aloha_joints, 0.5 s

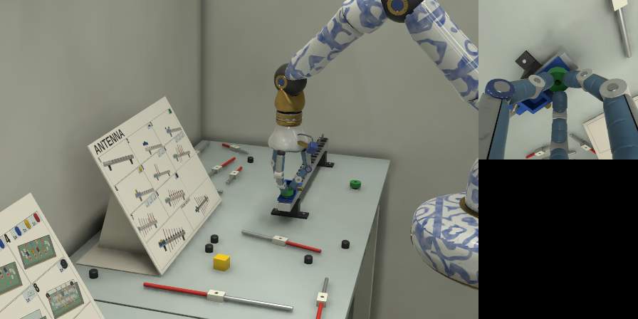R joints -5 37 -20 100 17 46 -42, 527 -85 99, -1 0 -100, 95 32 -1, 15, tips 0 -15 145, 14 7 146, -13 10 146. Torso joints 593. Base. Camera 198 1488 713, 26 -91 -33, -96 -28 2
[-0.080, 0.646, -0.347, 1.750, 0.289, 0.802, -0.736, 0.11, 0.000, -0.015, 0.145, 0.014, 0.007, 0.146, -0.013, 0.010, 0.146, 0.593, 0.000, 0.000, 0.000]

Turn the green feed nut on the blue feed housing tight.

[-0.259, 0.713, -0.598, 1.750, 0.513, 0.848, 0.149, 0.00, 0.000, -0.011, 0.143, 0.006, 0.004, 0.143, -0.006, 0.003, 0.142, 0.592, 0.000, 0.000, 0.000]
